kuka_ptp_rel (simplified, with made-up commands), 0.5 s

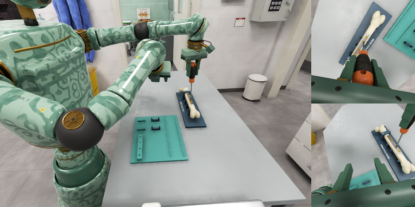R joints 82 12 -66 92 -116 79 -39, 477 119 1071, 1 71 -71, 100 -1 1, 50. L joints 103 24 -87 55 131 -121 12, 624 228 1058, 0 3 -100, -87 -50 -2, 33. Torso joints 322. Base. Camera 572 -495 1345, -15 82 -54, 99 16 -3

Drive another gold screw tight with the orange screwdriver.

R: PTP_REL {A1 0.20, A2 -0.03, A3 0.07, A4 -0.02, A5 0.05, A6 0.13, A7 0.03}
L: PTP_REL {A1 -5.57, A2 -1.11, A3 13.09, A4 -0.05, A5 -7.62, A6 -6.84, A7 -61.15}
L: GRIP(0.1)
SET_torso({t1 -1.5})
